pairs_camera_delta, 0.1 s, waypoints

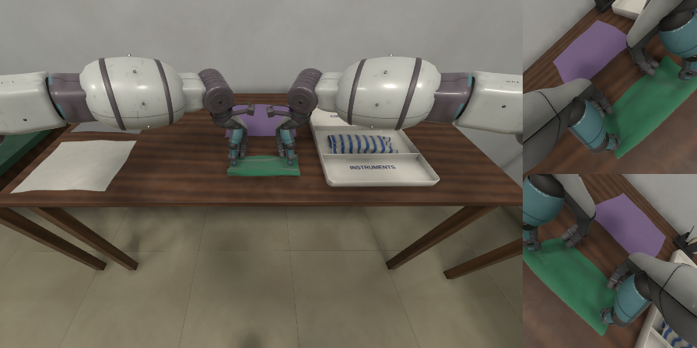R 90 -62 709, 9 88 47, -21 -44 87, 48, tips 21 23 153, 30 90 155, 6 93 154. L -85 -61 709, -5 89 46, -21 44 -87, 49, tips 21 -23 153, 30 -92 155, 6 -93 155. Base. Head 0 49. Camera 1323, 0 -66 -75

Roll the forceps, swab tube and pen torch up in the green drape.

R: position x=+1 y=-8 z=+12 rotation rx=-0.2 ry=+0.0 rz=+0.2 grip=+5 thumb thumb_x=+0 thumb_y=+0 thumb_z=+0 index index_x=+0 index_y=+10 index_z=+0 middle middle_x=+0 middle_y=+0 middle_z=+0 | L: position x=+0 y=-8 z=+10 rotation rx=+0.0 ry=-0.4 rz=+0.3 grip=+2 thumb thumb_x=+0 thumb_y=-1 thumb_z=+0 index index_x=+0 index_y=-4 index_z=+0 middle middle_x=+0 middle_y=+0 middle_z=-1 | base forward=+1 left=+0 turn_left=+0.0 | head pan=+0.1 tilt=-0.1
